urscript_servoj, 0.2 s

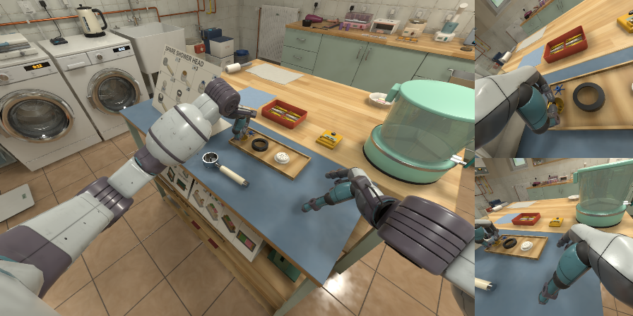R joints 78 53 -61 138 25 -71 110, 615 -46 80, 19 61 -77, 95 -30 0, 85, tips 21 -14 152, 22 129 153, 9 54 93. L joints 68 36 -26 103 30 -86 31, 819 274 23, 0 0 -100, -100 -5 0, 0, tips 24 -43 133, 27 -71 135, 8 -55 86. Torso joints 361. Base. Head 24 44. Camera 233 33 514, 65 29 -70, 40 -91 0
servoj([1.3569, 0.9286, -1.0696, 2.4160, 0.4279, -1.2344, 1.9201]) # right
rq_move(72) # right
set_thumb([0.021, -0.014, 0.152]) # right
set_index([0.022, 0.129, 0.153]) # right
set_middle([0.009, 0.054, 0.093]) # right
servoj([1.1950, 0.6277, -0.4510, 1.7905, 0.5241, -1.4991, 0.5388]) # left
rq_move(255) # left
set_thumb([0.024, -0.043, 0.133]) # left
set_index([0.027, -0.071, 0.135]) # left
set_middle([0.008, -0.055, 0.086]) # left
set_torso([0.361])
set_base([0.000, 0.000, 0.0000])
set_head([0.4169, 0.7748])

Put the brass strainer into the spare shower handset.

set_index([0.023, 0.130, 0.153]) # right
set_middle([0.008, 0.054, 0.094]) # right
servoj([1.2152, 0.6337, -0.4403, 1.8091, 0.5417, -1.5360, 0.5376]) # left
rq_move(254) # left
set_thumb([0.024, -0.045, 0.132]) # left
set_index([0.027, -0.069, 0.134]) # left
set_middle([0.008, -0.054, 0.086]) # left
set_base([0.000, 0.000, -0.0001])
set_head([0.4158, 0.7748])
